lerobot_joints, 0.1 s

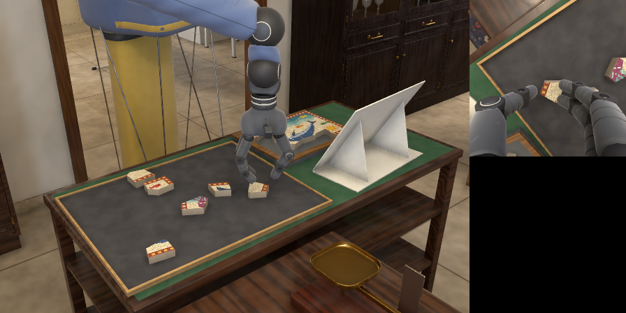R joints 90 54 -108 76 -73 4 -104, 828 -573 81, 0 0 -100, -80 -60 0, 37, tips 0 -30 177, 15 29 179, -15 29 178. Torso joints 771. Camera 1422 -1536 710, -51 73 -46, 82 57 -2
{"j1.pos": 90.3, "j2.pos": 54.5, "j3.pos": -107.6, "j4.pos": 76.2, "j5.pos": -73.0, "j6.pos": 3.5, "j7.pos": -104.2, "grip.pos": 24, "thumb_x.pos": 0.0, "thumb_y.pos": -30.3, "thumb_z.pos": 176.6, "index_x.pos": 15.2, "index_y.pos": 29.1, "index_z.pos": 178.5, "middle_x.pos": -15.2, "middle_y.pos": 28.5, "middle_z.pos": 178.3, "t1.pos": 770.6}

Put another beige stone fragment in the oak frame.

{"j1.pos": 90.7, "j2.pos": 56.2, "j3.pos": -107.4, "j4.pos": 82.3, "j5.pos": -73.3, "j6.pos": 2.0, "j7.pos": -91.9, "grip.pos": 25, "thumb_x.pos": 0.0, "thumb_y.pos": -30.5, "thumb_z.pos": 176.6, "index_x.pos": 15.2, "index_y.pos": 29.3, "index_z.pos": 178.5, "middle_x.pos": -15.2, "middle_y.pos": 29.0, "middle_z.pos": 178.3, "t1.pos": 772.4}
